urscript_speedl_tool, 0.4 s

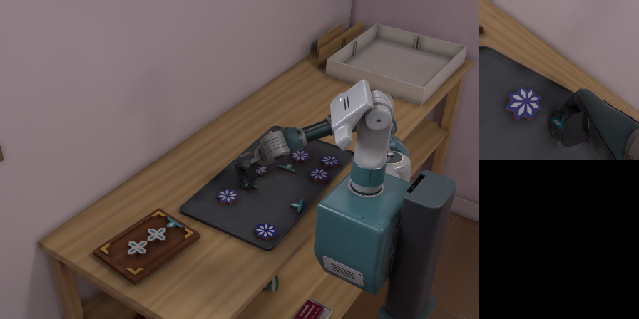R 19 1230 1615, -2 100 3, -68 -3 73, 8, tips 15 29 124, 16 60 125, 6 44 73, -10 40 65, -21 39 58. Base. Camera 2091, 0 58 82, 100 0 0

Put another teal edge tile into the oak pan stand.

speedl(in_tool([0.005, 0.001, -0.039, 0.01, 0.00, -0.02]), a=5)
rq_move(255)
set_thumb([0.000, 0.006, -0.003])
set_index([0.000, -0.005, -0.003])
set_middle([0.000, 0.001, -0.006])
set_ring([0.000, 0.000, -0.006])
set_little([0.002, 0.003, -0.003])
set_base([0.000, 0.000, 0.000])
